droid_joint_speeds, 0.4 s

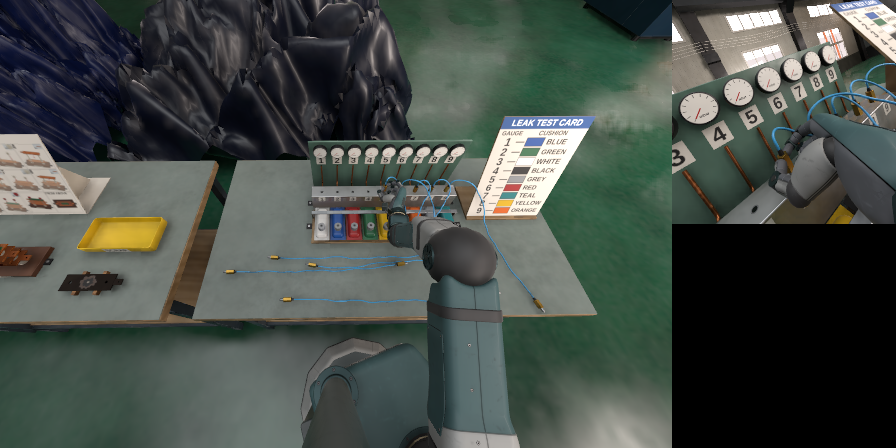R joints -67 63 91 -52 72, 317 695 895, -23 91 -33, 95 29 12, 0, tips 20 38 106, 19 60 107, 7 45 63. Torso joints 630. Base. Head 70 60. Camera -38 235 1565, 17 47 -87, 94 -34 0

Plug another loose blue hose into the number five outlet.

[0.00, 0.15, -0.08, -0.19, -0.14, 1.00, 0.000, 0.000, 0.000, 0.000, 0.000, 0.000, 0.000, 0.000, 0.000, 0.000, 0.000, 0.000, 0.000, 0.00, 0.00]
